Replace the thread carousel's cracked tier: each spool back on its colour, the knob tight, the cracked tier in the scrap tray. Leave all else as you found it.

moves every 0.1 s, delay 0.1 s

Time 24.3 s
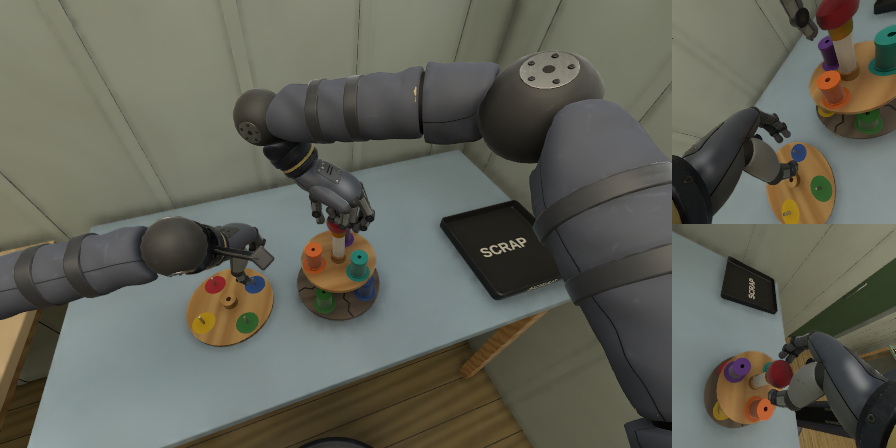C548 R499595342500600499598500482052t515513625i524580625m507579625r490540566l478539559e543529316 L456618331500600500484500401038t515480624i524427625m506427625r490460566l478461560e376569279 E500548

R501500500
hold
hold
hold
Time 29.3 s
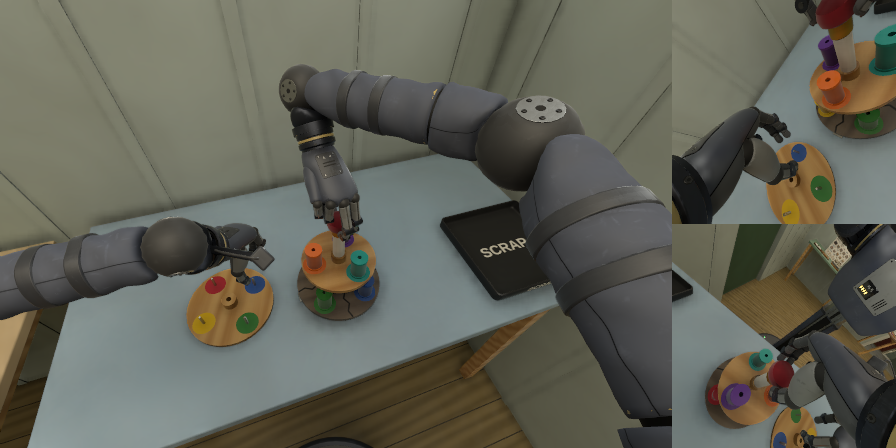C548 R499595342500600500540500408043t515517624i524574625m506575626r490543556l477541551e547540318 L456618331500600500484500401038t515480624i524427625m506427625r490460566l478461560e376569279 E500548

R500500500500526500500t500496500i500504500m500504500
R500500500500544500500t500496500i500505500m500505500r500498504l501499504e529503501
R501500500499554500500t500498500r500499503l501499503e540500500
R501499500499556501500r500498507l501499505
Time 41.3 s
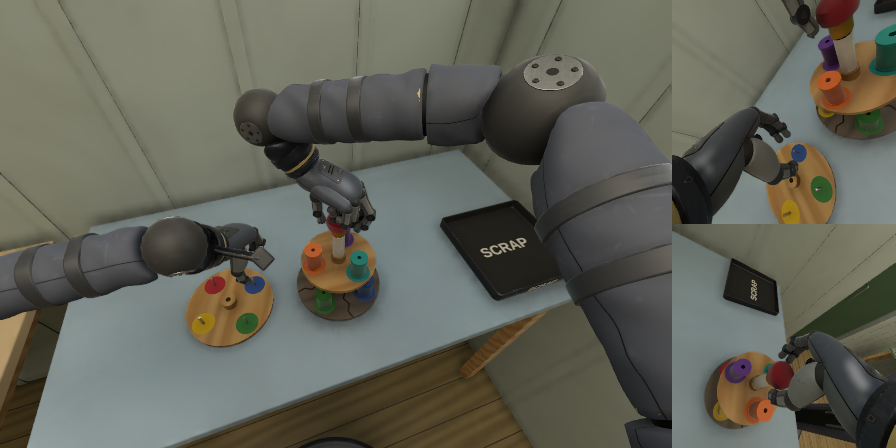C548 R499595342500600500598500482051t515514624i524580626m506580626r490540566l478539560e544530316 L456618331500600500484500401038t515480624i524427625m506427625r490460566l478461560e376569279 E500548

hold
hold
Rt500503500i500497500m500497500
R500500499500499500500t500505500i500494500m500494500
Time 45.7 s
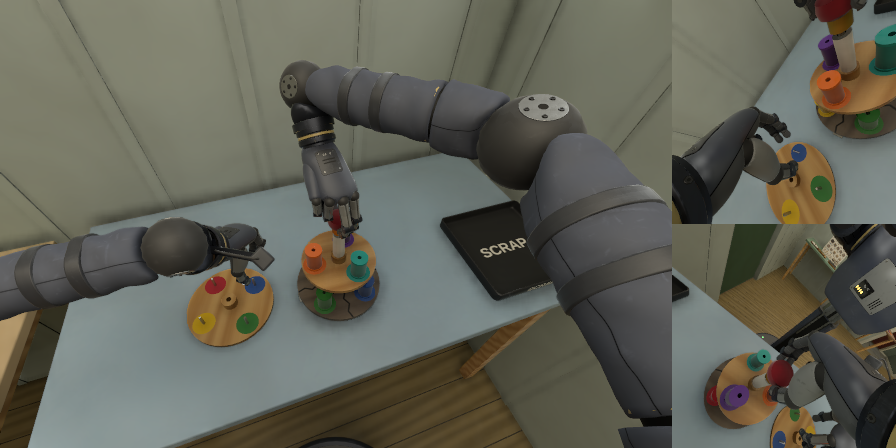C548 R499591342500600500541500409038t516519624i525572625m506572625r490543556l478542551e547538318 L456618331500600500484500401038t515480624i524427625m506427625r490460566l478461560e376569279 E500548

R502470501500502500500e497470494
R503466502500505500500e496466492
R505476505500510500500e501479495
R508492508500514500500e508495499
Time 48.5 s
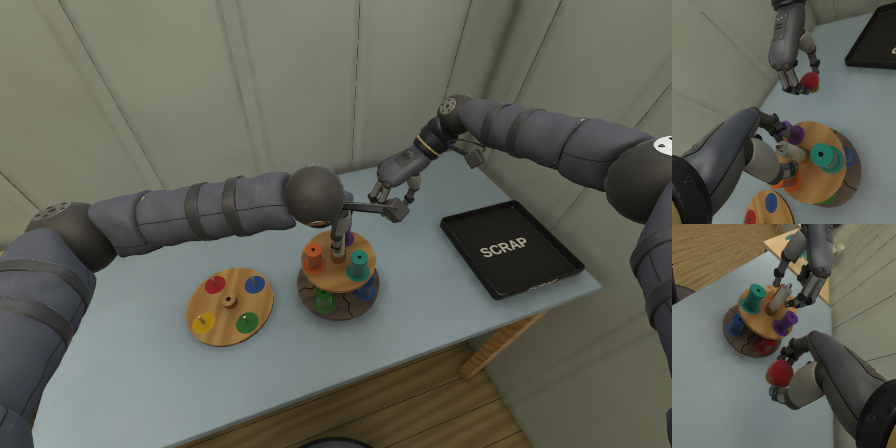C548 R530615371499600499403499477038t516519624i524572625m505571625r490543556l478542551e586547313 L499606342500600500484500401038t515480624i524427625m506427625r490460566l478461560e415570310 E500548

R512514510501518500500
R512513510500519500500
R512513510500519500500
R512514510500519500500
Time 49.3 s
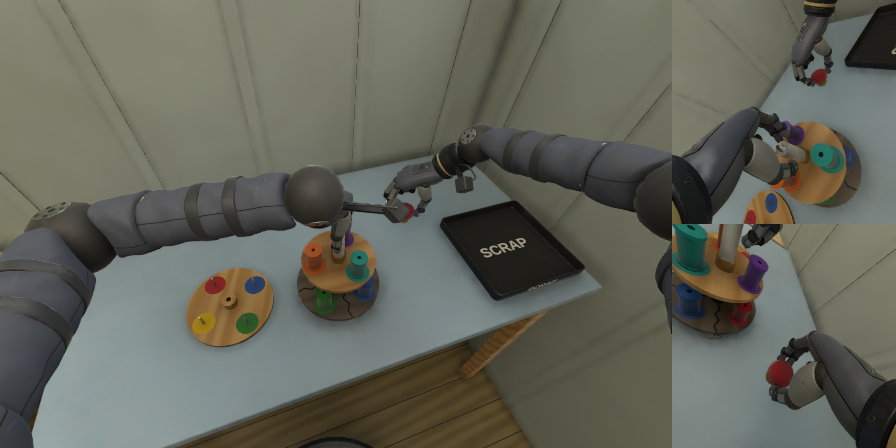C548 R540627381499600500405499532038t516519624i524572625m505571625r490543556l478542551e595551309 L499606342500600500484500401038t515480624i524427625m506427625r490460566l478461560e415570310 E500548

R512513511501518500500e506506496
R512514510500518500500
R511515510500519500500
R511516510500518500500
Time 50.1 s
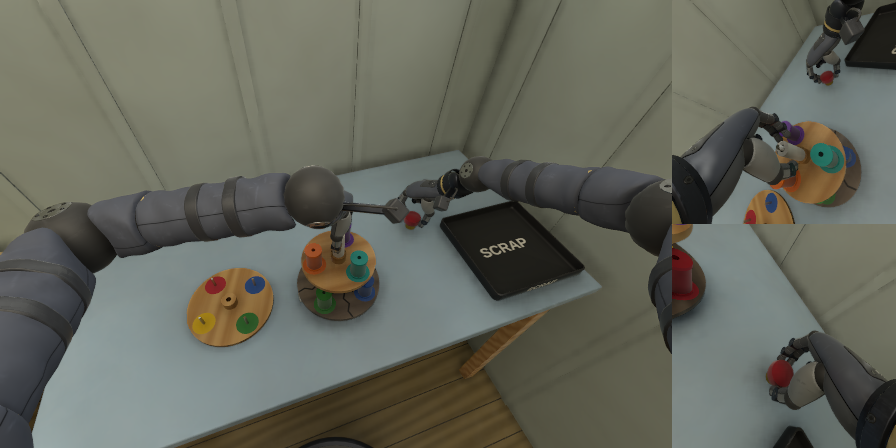C548 R548643388499600500427500568038t515519624i524572625m505571625r490543556l478542551e594558308 L499606342500600500484500401038t515480624i524427625m506427625r490460566l478461560e415570310 E500548

R500505500
hold
hold
Rt501523495m501491498
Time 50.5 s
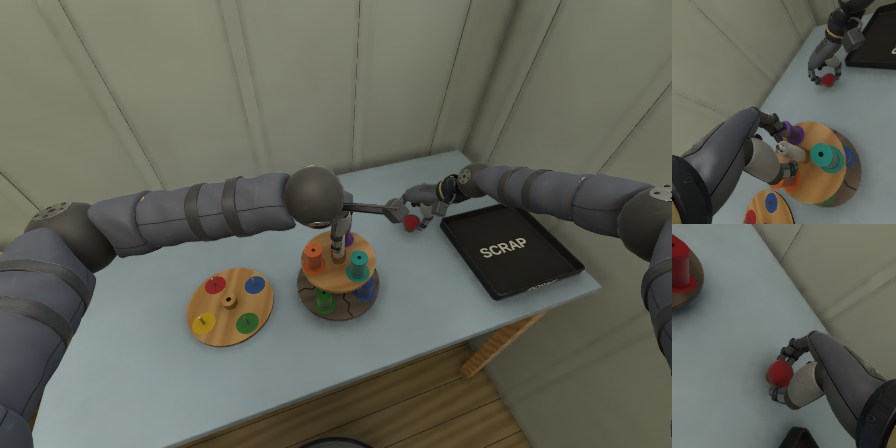C548 R548644388499600501427499569038t515519624i524572625m505571625r490543556l478542551e594559308 L499606342500600500484500401038t515480624i524427625m506427625r490460566l478461560e415570310 E500548

hold
R499499499
hold
hold
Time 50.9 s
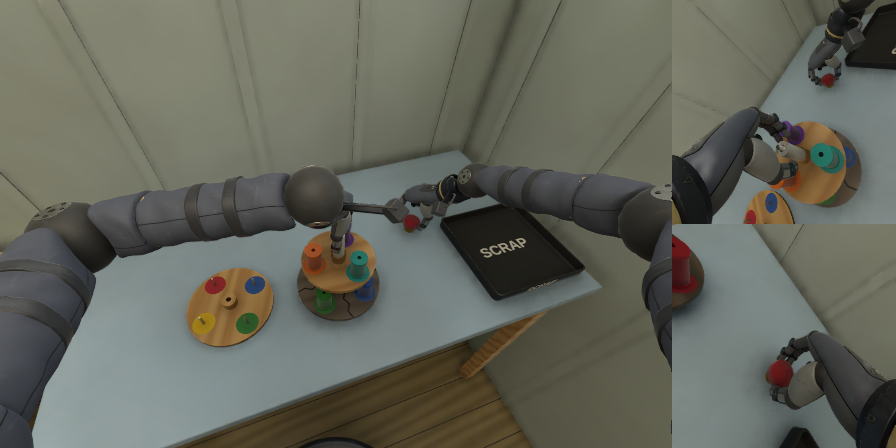C548 R548644388499600501427499569038t515519624i524572625m507572626r490543556l478542551e594559308 L499606342500600500484500401038t515480624i524427625m506427625r490460566l478461560e415570310 E500548

hold
Rt501512498i499493499m500495499 Lt500495500i500504500m500505500
Rt501500500i500499500m500499500
Rt500499500i500502500m500501500 Li500504500m500505500
Rt500498500i500503500m500503500 Lt500496500i500504500m500505500
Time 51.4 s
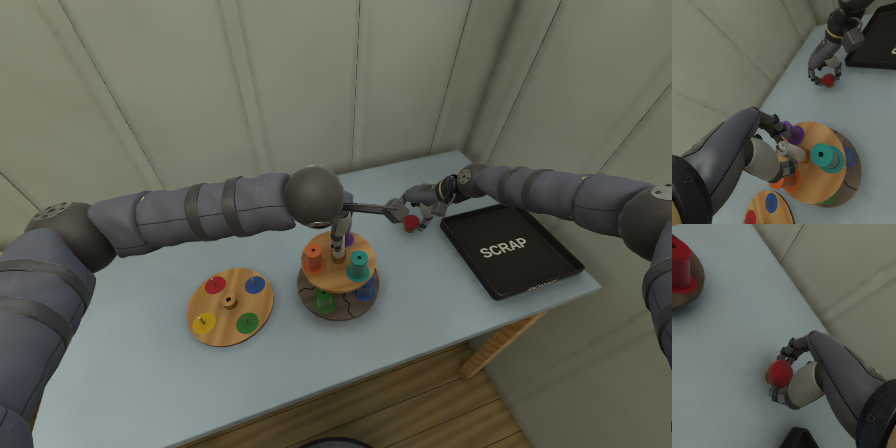C548 R548644388499600501427499569042t515517624i524574626m506573626r490543556l478542551e594559308 L499606342500600500484500401028t515475624i524431625m506432625r490460566l478461560e415570310 E500548

Rt500497500i500504500m500504500 Li500504500m500505500
Rt500496500i500505500m500506500r500499502l500499501 Lt500496500i500504500m501505500
Rt500498500r500497503l500499504 Lt500496500i500504500m501505500
Ri499502500m500502499r500498506l500499503 Lt500496500i500504500m500505500
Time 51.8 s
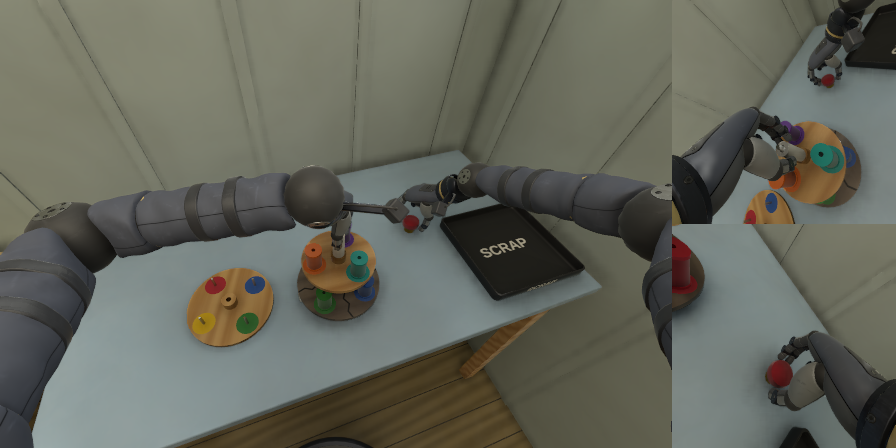C548 R548644388499600501427499569050t515514624i524578626m507579626r490541558l478541552e594559308 L499606342500600500484500401020t515471624i524436625m507437626r490460566l478461560e415570310 E500548

Rt500501500r500499504l501499505 Lt500501500i500505500m500500499
Rl500500503 Li500505500
Rr500500502l500500503 Li500505500m500500499
Rr500500502 Lt500498500i500501500
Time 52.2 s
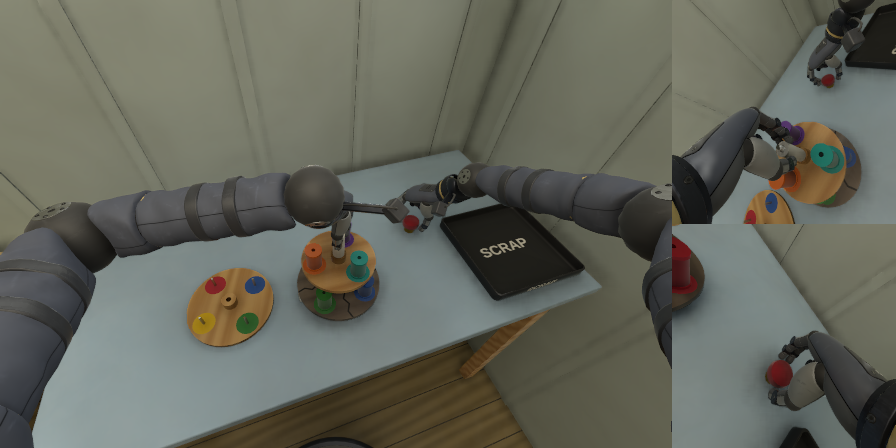C548 R548644388499600501427499569050t515515624i523579626m507579625r490540562l478540557e594559308 L499606342500600500484500401019t515473624i524441626m507437625r490460566l478461560e415570310 E500548

Rr500500502 Lt500491498i499502499m500504499r500500499l501500499
Rr500500502l501500501 Lt501489497i499503498m499505498r500500497l501500497
R500494499r500500502 L500496499t501489497i499505498m499506498
R500485499r500500502e502486502 L500488500t501488497i499506498m500507498r500500497l501500497
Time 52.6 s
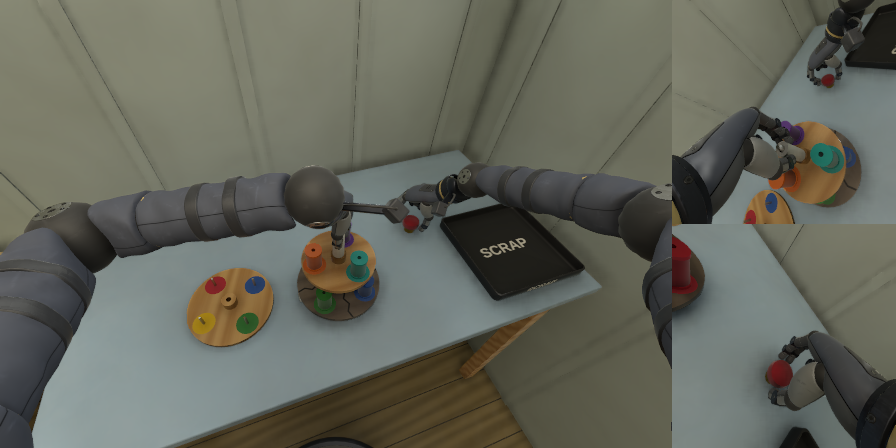C548 R548643387499600501427499569050t515515624i523579626m507579625r490540565l479540559e594558308 L499606342500600500484500401016t516470624i524441625m506437625r490460564l479461558e415570310 E500548

R494474496l500499501 L500474500t500487496i499507497m500508497r500500497l501500497
R482467488500501500500 L500460499t500486496i499507498r500500497
R473465481e503464498 L499455499t500485496m499508497r500500497l500500498e502475506
R467468477499501499500e502468498 L498457500r500500497l500500498e503474506
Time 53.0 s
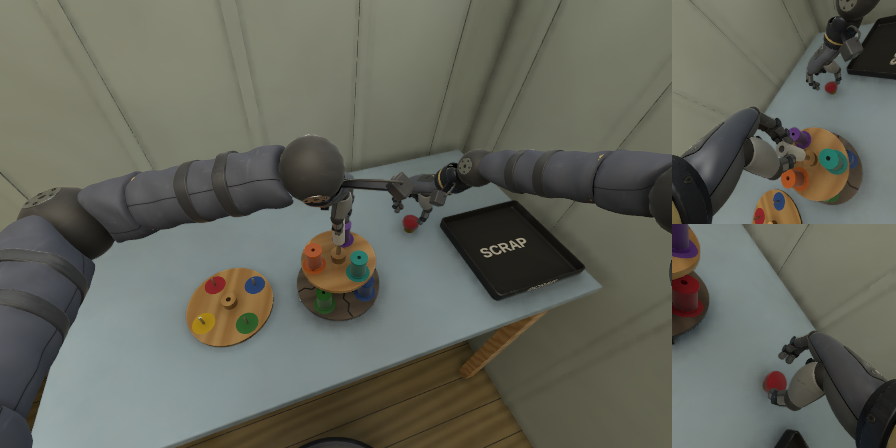C548 R539629382500600501428499569050t515515624i523579626m507579625r490540566l478539559e596545308 L499589342500600500484500401015t515469624i524442625m506438625r490460560l479461554e416562312 E500548

R465471475e499472498 L491471503i498507498l500500498e495483501
R464472475499501500500e498475498 L479492508t501484495m500509496r500499498l500499498e481496494
R464472475e498481498 L467511513
R463472475500502500500e498485498 L460523516i499508497r500499499
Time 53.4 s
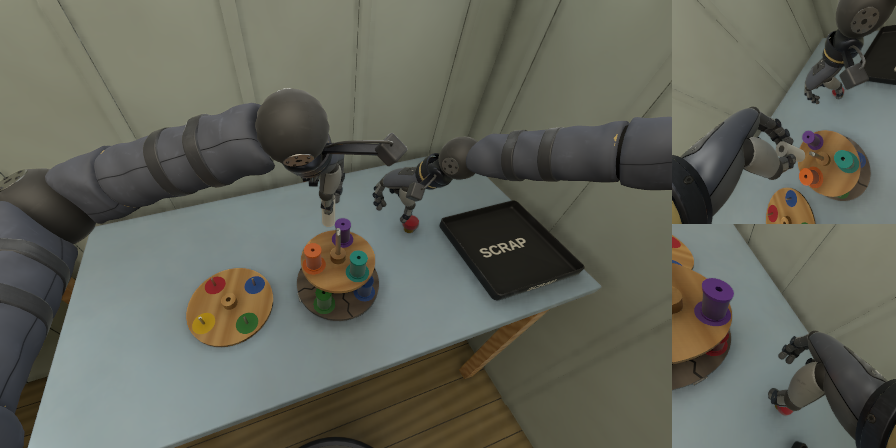C548 R524617371500600500429500570050t515515624i523579626m507579625r490540566l478539559e595534307 L489587346500600500484500401015t515469624i523442625m506438625r490459558l479460552e409559310 E500548

R463472475 L457528517t501483495r499499499l500499499
R464471476 L457530516t501483494m500510496
R464473476499501500500 L457530516t501481494i498509497r500499499l500499499
R464476475499502500500 L457530516t501480493m500511495r500498499
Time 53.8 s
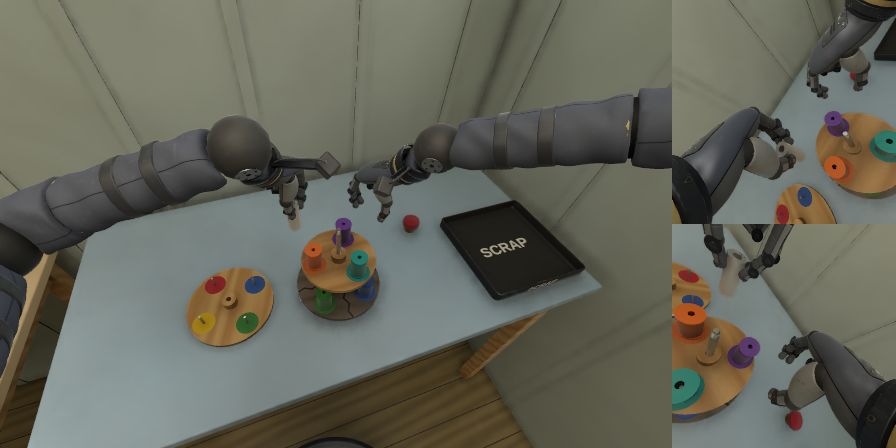C548 R511607362500600501430500571050t515515624i523579626m507579625r490540566l478539559e591525307 L473598352500600499484499401014t515469624i524442625m506438625r490459557l478459551e394565300 E500548

R470489479 L457530517e472506475
R479508485 L458530516
R489522492 L459529517
R496526497e493513507 L459530517
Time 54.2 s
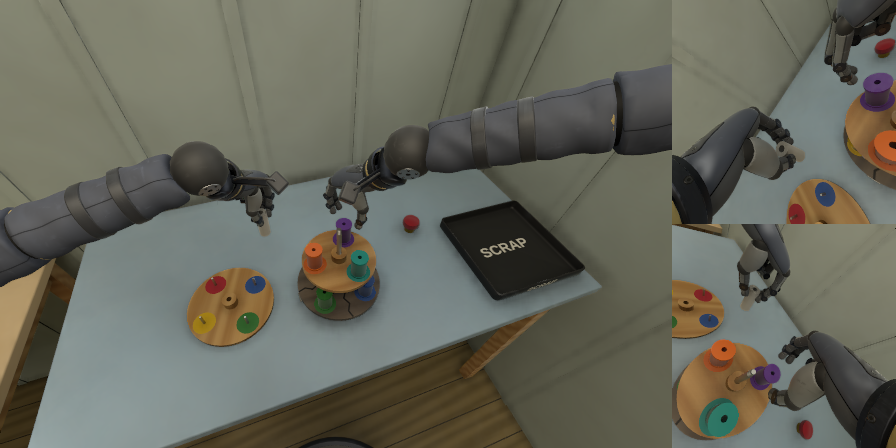C548 R502608355501600500431500572050t515515624i523579626m507579625r490540566l478539559e586525310 L455611359500600499484499401014t515469624i524442625m507438625r490457556l478459551e384568289 E500548

R500520500e496510505 L458530517
R500510500e499505502 L458529516
L458529516
L459531515
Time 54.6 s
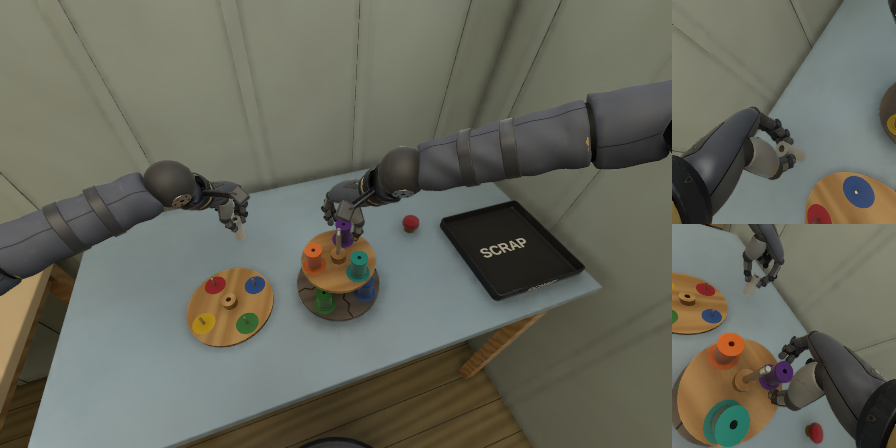C548 R501613355500600500431500572050t515515624i523579626m507579625r490540566l478539559e584527311 L436624366500600499484499401014t515469624i524442625m507438625r490457556l478459551e378570282 E500548

L465532513
L477533509
L488528505
L496518502
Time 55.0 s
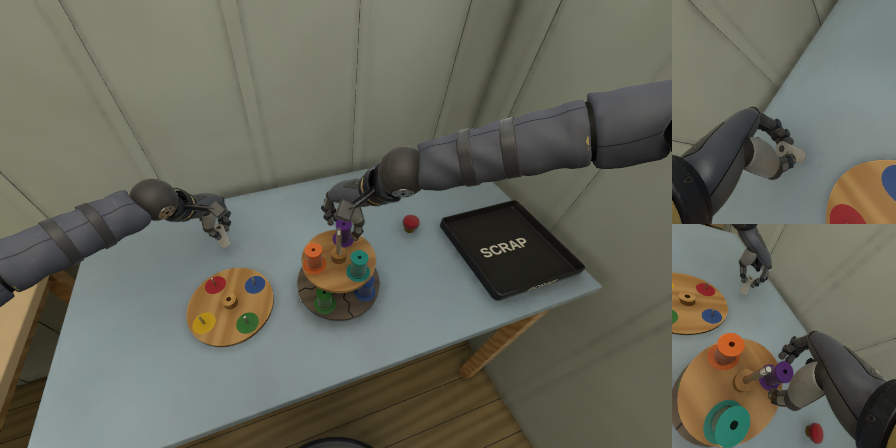C548 R501613355500600500431500572050t515515624i523579626m507579625r490540566l478539559e584527311 L425637370500600499484499401014t515469624i524442625m507438625r490457556l478459551e378574280 E500548

L500508500
L501503499
hold
hold
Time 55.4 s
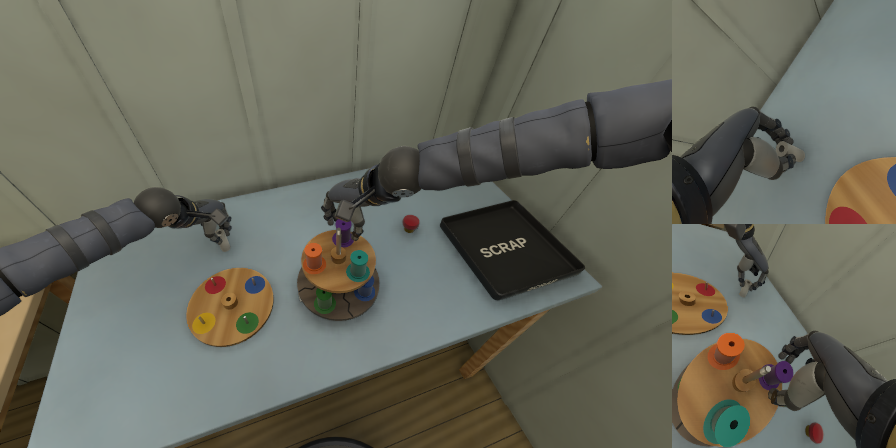C548 R501613355500600500431500572050t515515624i523579626m507579625r490540566l478539559e584527311 L425639370500600500484500401014t515469624i524442625m507438625r490457556l478459551e378575280 E500548

Rt500505500i500495500m500495500 Lt500490497i499504498m499506497
Lt500499500i500501500m500501500
Rt500505500i500494500m500495500 Lt500501500i500498500m500498500
Rt500504500i500494500m500495500 Lt500502500i500497500m501497500
Rt500504500i500494500m500495500 Lt500503500i500496500m500496500
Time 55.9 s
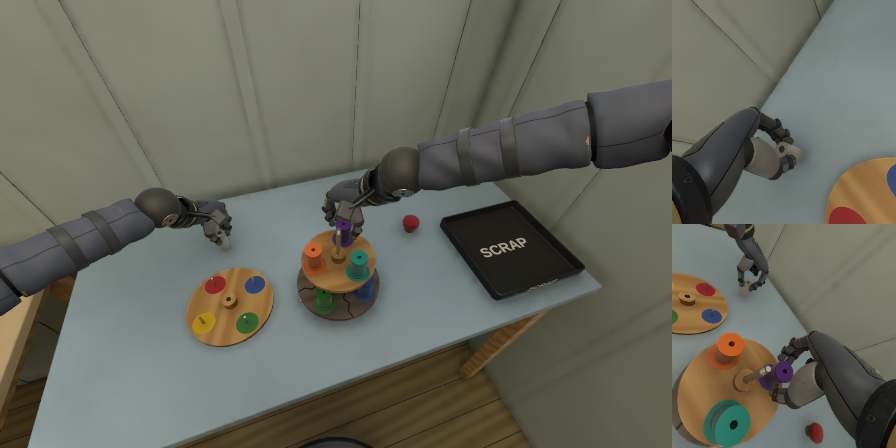C548 R501613355500600500431500572039t515520624i523573626m506574625r490540566l478539559e584527311 L425639370500600500484500401018t515471624i524440625m507436625r490457556l478459551e378575280 E500548

Rt500504500i500494500m500495500 Lt500508500i500490500m500493500r500501502l500501501
Rt500504500i500494500m500495500 Lt500508500i500488500m500492500r500500504l501503503
Rt500505500i500494500m500495500 Lm500494500r500501503l501502505
Rt500500499i500499499m500495500 Lt500502500r500502506
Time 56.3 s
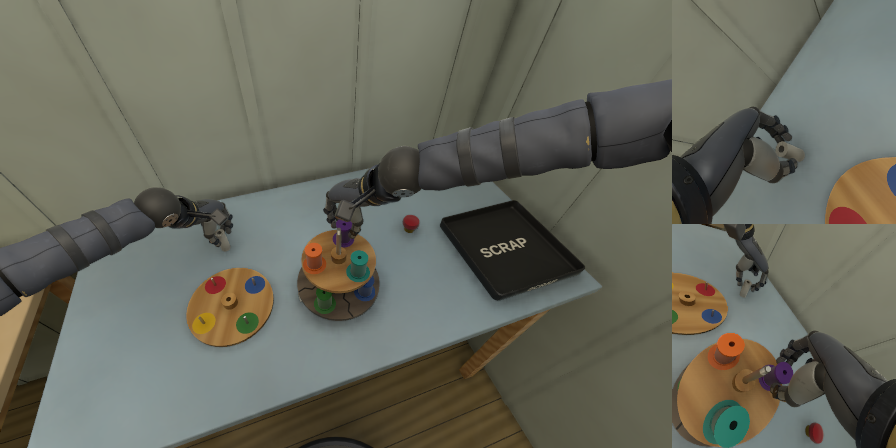C548 R501613355500600500431500572030t515523625i524567626m506567625r490540566l478539559e584527311 L425639370500600500484500401035t515479624i524429625m507428625r490458559l479461553e378575280 E500548

Rt500505499i500496499m500499500 Lr500502505
Rt501514497i499492498m500496498r500501498l501500498 Lr500501505l500500502
Rt502519496i499491498m499495497r500500497 Lr500500502
R500496499t502517496r500500497l501501497 L500494500r500500502l500500502
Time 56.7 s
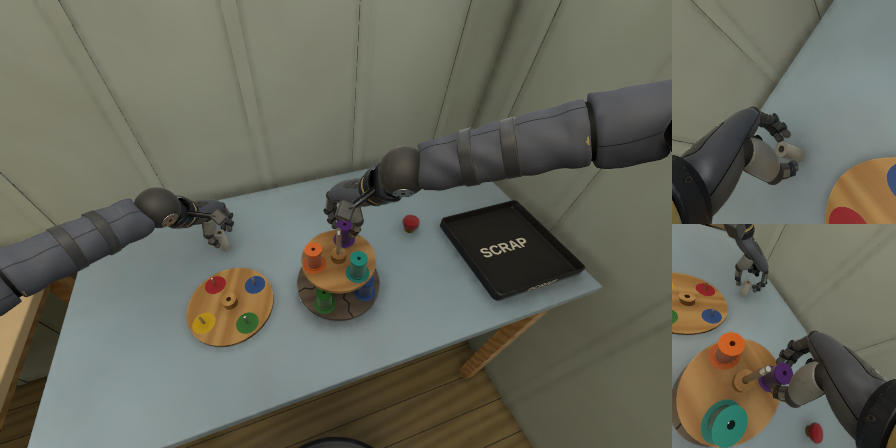C548 R501613355500600500431500572027t515524624i524565626m507566625r490540565l479539558e584527311 L425639370500600500484500401038t515480624i524427625m507427625r490460565l479461557e378575280 E500548

R500489499i499490497m500494498r500500497 L501483499e496490500
R500479500r500500497l501500498 L509473496500501498500l500500502
R501471500r500500497l500500498 L523468491500502496500
R506475505 L534468486499502495500
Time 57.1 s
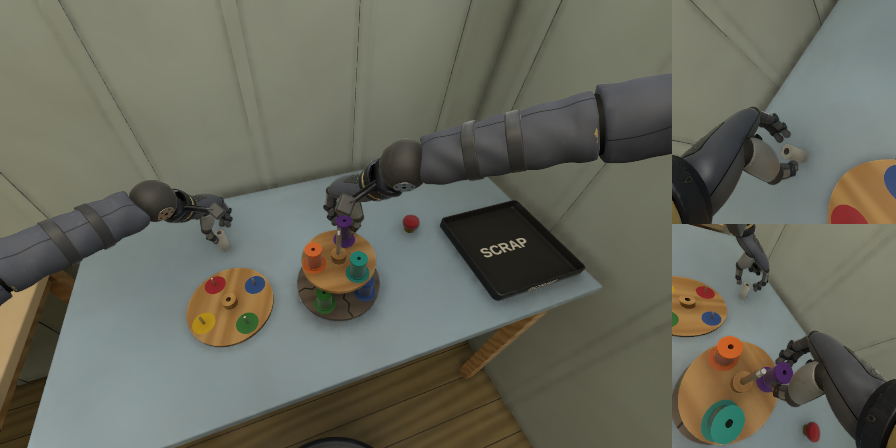C548 R501605355500600500431500572027t515524624i525565626m507566625r490540561l479540555e586523309 L430630368503600500482500402038t515480624i524427625m507427625r490460566l478461559e377571280 E500548

R514489514r500500497l500500498 L541470483499503494500
R522507523e508508499 L544474482498503494500
R528520530i498490497r500501498l500501498e508517502 L544475483498503494500
R530526532t502518496m499493498r500501498l500501498e509524503 L544475483498504494500
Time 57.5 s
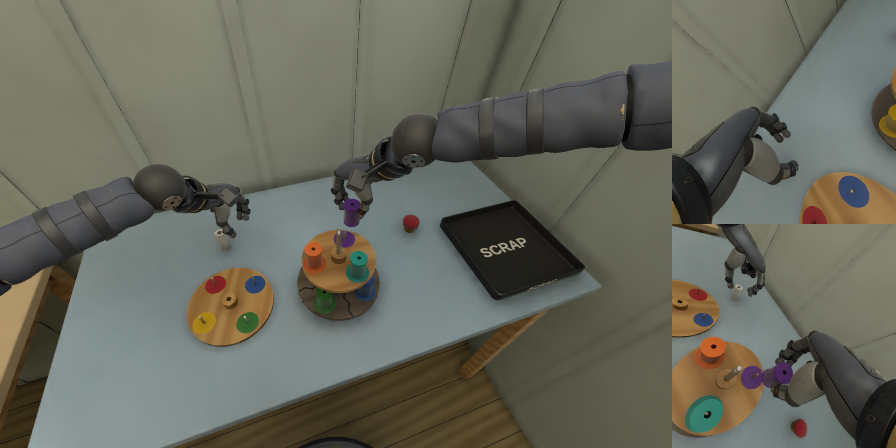C548 R508605362500600500431500572027t515524624i525565626m507566625r490540558l479540553e589525308 L446619362510599498479500402038t515480624i524427625m507427625r490460566l478461559e378570283 E500548

R531528532e509528503 L544474483498504493500
R530529531t503520495i498489497m499492497r499501499l500501499e506530504 L544474482498503493500
R528532529t503522494i498487497m500491497 L544475482498503493500
R522538523t503523493i498487496m500491496r500502499 L544475482498504494500
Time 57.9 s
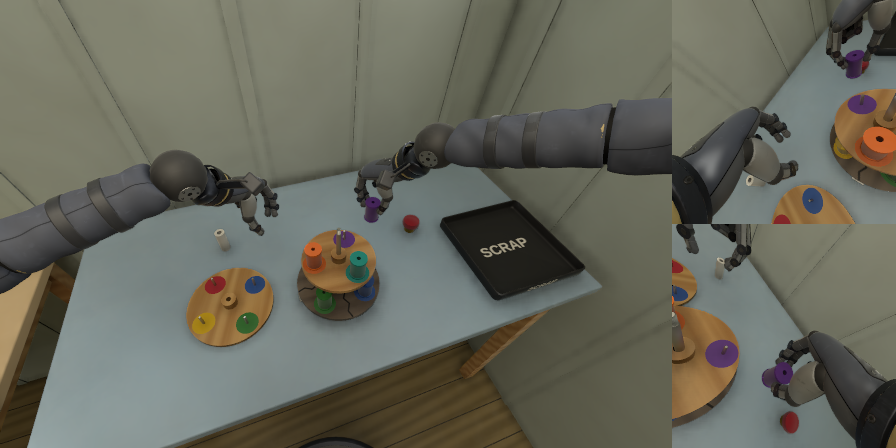C548 R522619377500600500431500572026t515525624i524565626m506565625r490541557l478541551e592538310 L467607354521598495474500404038t515480624i524427625m507427625r490460566l478461559e383570288 E500548

R515545516 L544475483498504494500e517496519
R508544509 L545477483498503494500
R503538503 L547482482498502495500
R500528500t503519495i498488497m500493498e493514502 L544493483499502497500
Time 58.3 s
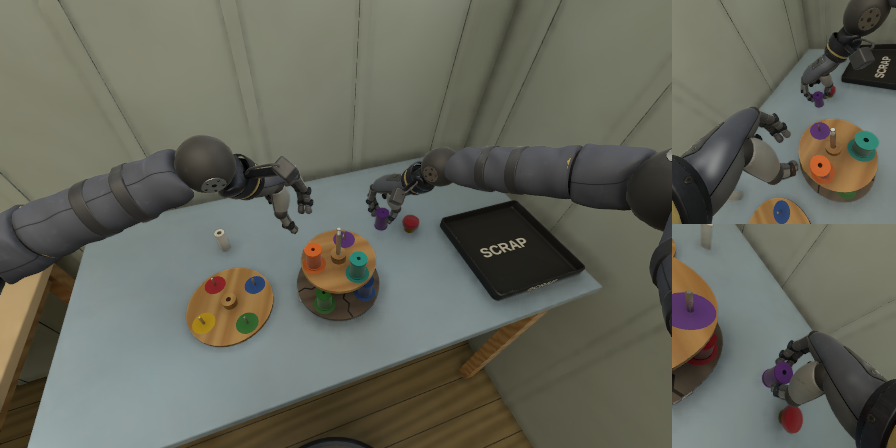C548 R526635381500600499431501572026t515525624i524565626m506565625r490543556l478542551e590552311 L484598347528596491470500405038t515480624i524427625m507427625r490460566l478461559e392569297 E500548

R499517499t502516496i498490497m500494498e494507502 L536509486
R500508500 L524528491500500499500
L512544496
L504547498
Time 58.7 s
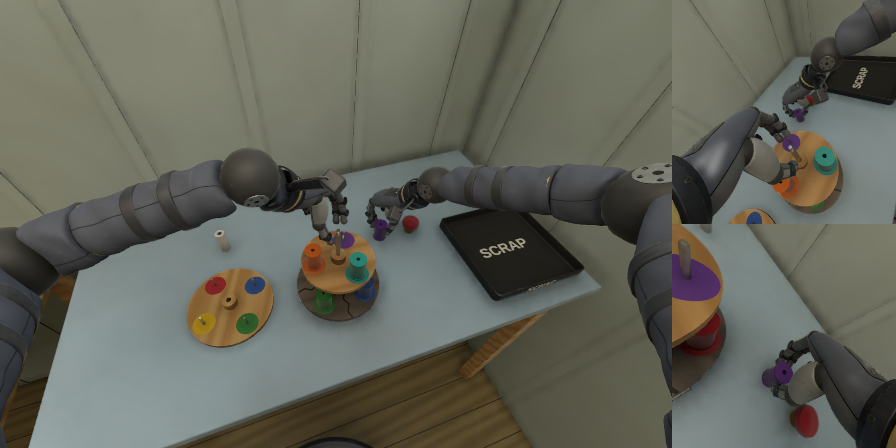C548 R526643381500600500431500572026t515524624i524566626m507566625r490543556l478542551e588555312 L498605342529595490469500405038t515480624i524427625m507427625r490460566l478461559e399576300 E500548

L500538499
L499524500
L500510500
L500502500
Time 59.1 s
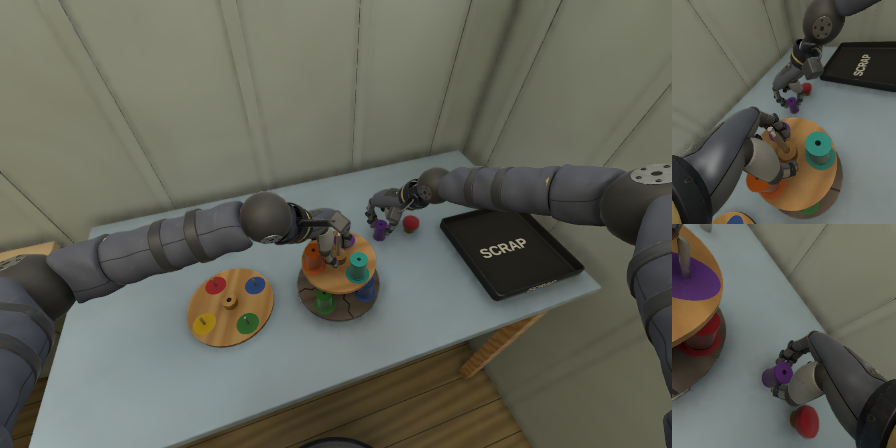C548 R526642381500600500431500572026t515524624i524566626m507566625r490543556l478542551e588555312 L499620342530595490469500405038t515480624i524427625m507427625r490460566l478461559e400582297 E500548

R500500500
hold
Rt501508499i499495499m500497499 Lt500495500i500504500m500505500
Rt499500500i500499500m500499500
Rt500499500i500502500m500502500 Lt500495500i500504500m500505500
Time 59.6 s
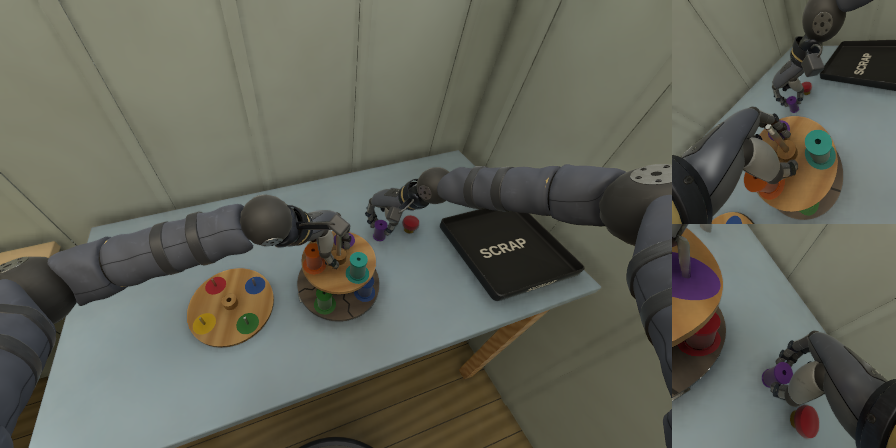C548 R526643381500600500431500572028t515523625i524566626m507566625r490543556l478542551e588555312 L499620342530595490469500405031t515476624i524430625m507430625r490460566l478461559e400582297 E500548

Rt500498500i500503500m500503500 Lt500496500i500504500m500505500
Rt500497500i500504500m500504500 Lt500496500i500504500m500505500
Rt500493500i500509500m500508500r500499502l500499501 Lt500501500i500504500m499500500
Ri500510499m500509500r500497503l500498504 Li500504500
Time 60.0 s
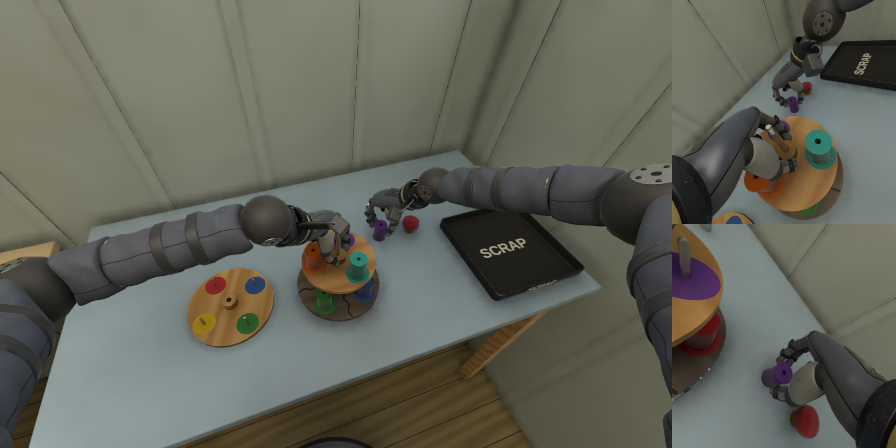C548 R526643381500600500431500572041t515518625i524574626m507573625r490542557l478541552e588555312 L499620342530595490469500405027t515475625i524434625m506433626r490460566l478461559e400582297 E500548

Ri500507499r500498506l500499503 Li500505500
Rr500499504l501499505 Lt500495499i500501500m500503499
Rl501499504 Lt501489498i499503499m500506498r500500498l501500498
Rr500500502l501499504 Lt501488497r500500497
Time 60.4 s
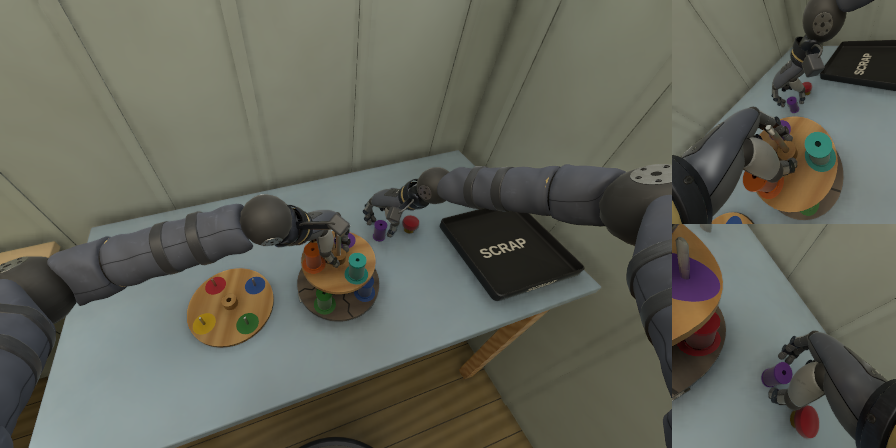C548 R526643381500600500431500572048t515515625i524578625m507578625r490540562l479539557e588555312 L499620342530595490469500405025t515474624i524436626m506434625r490460566l478461559e400582297 E500548

Rt500501500r500500502l500500502 Lt501488497i499505498m500506498r500500497l501499497
R500495500r500500502l500500502 L500496500t501486497i499506498m500507498r500500497
R500487500r500500502l500500501 L500488500i499507498m500508498r500500497l501499498
R500480500498501502500r500500502 L500475500t501486496m500508497r500500497l500500498e499487507
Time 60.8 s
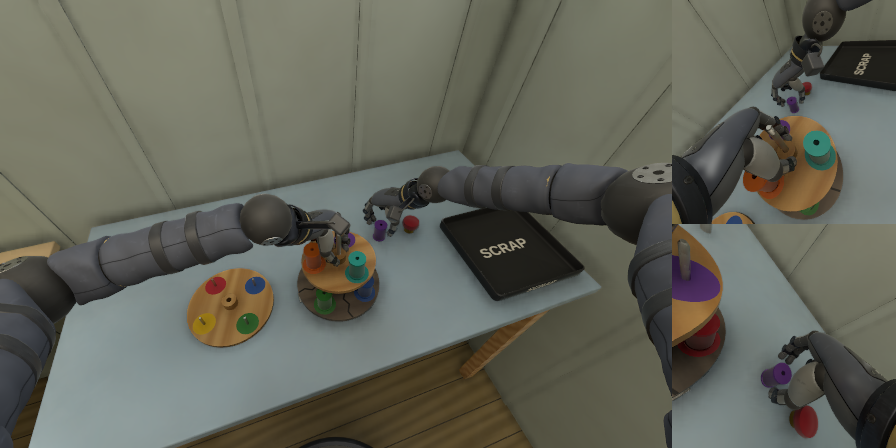C548 R526639381500600500431500572047t515516625i524578625m507578625r490540565l479539560e589554311 L499616342530595490469500405023t515473624i524436625m506434626r490460561l479460555e400581297 E500548

R501476500495501505500 L500461499r500500497l500500498e500478511
R502478501493500508500 L500452499t501485496m500508497r500500497l500500498
R502484501491500510500 L500448500t501483495i499508497m500509496l500499498
R502490501489500511500 L498453502t501481494i499509497m500510496r500499498l500499498
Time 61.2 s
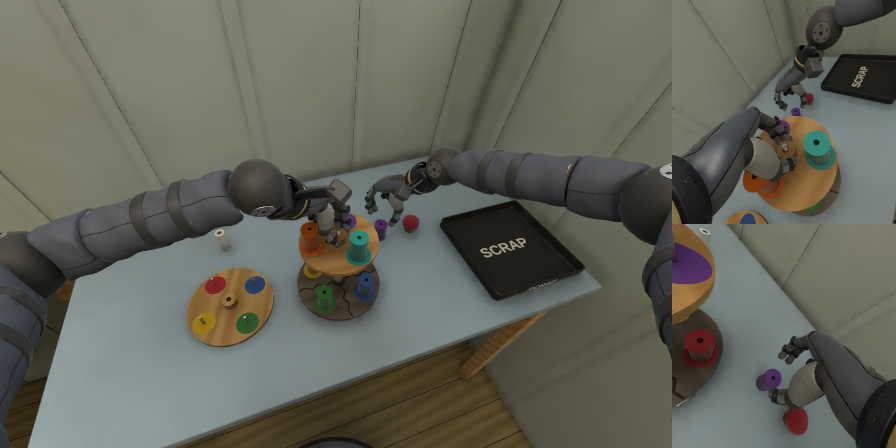C548 R526630381488599488431500573047t515516625i524578625m507578625r490540566l479539560e592555310 L498596342530595491469501405023t515473624i524436625m506434625r490460558l479459553e400571302 E500548

R501491502489500512500 L493463507t501480494m499511496
R501492501491500511500 L483477516r500499498l500499499
R501494501493500508500 L471491527r499499499l500499499
R500496500496500505500 L464500535
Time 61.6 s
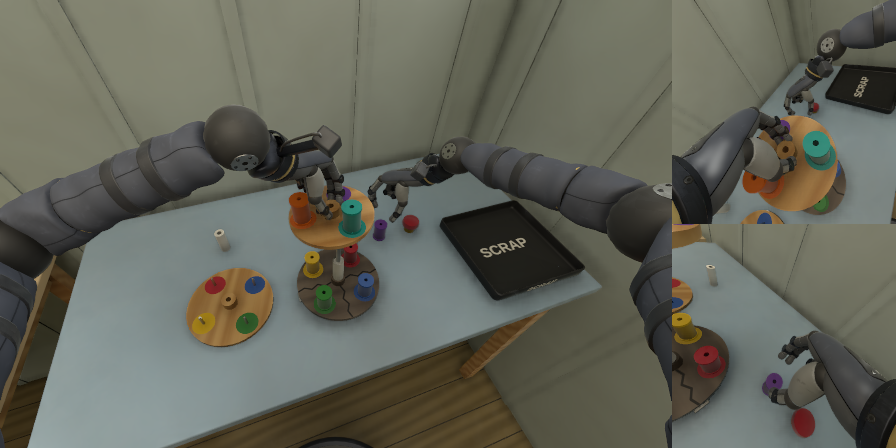C548 R526627382475594476431500573047t515516625i524578625m507578625r490540566l479539560e591561309 L489588351529595490469500405022t515473624i524437625m506434625r490459557l478458551e397566302 E500548

R499498500498500502500 L461505537
L461506537r500498499e485496490
L462506536e489498492
L462507536e494501495
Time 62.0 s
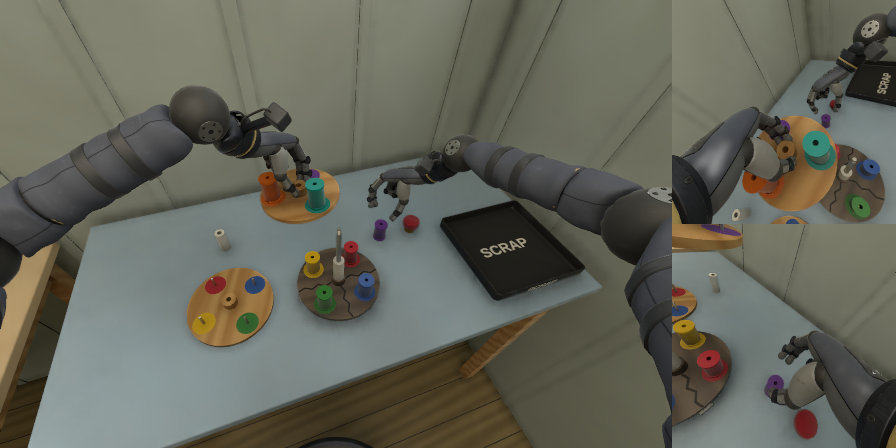C548 R526627381474593475431500573047t515516625i524578625m507578625r490540566l479539560e591562309 L475590364530595490469500405022t515473624i524437625m505434625r490457556l478458551e391565298 E500548

L462508536e497502497
L466516533e499504498
L473529526e501509498
L483542517e502516496
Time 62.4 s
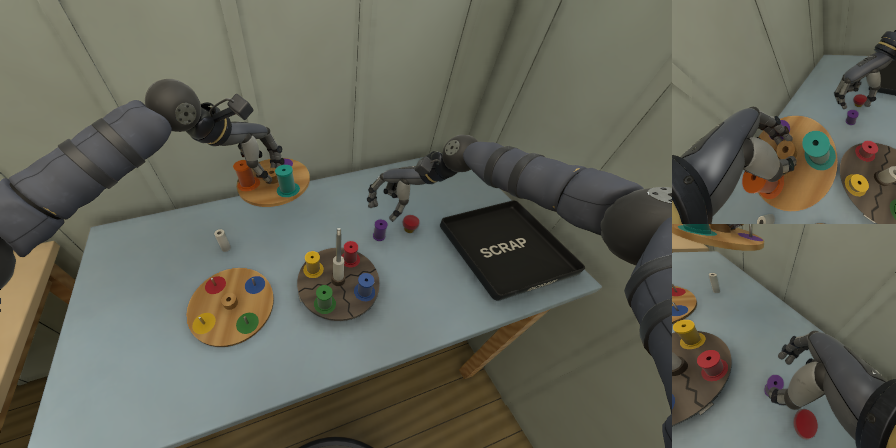C548 R526627381474593475431500573047t515516625i524578625m507578625r490540566l479539560e591562309 L461598378530595490468500405022t515473624i524437625m505434625r490457556l478458551e391567296 E500548

L493549507e502520495
L498553501e503521495
L500553500
L500552500
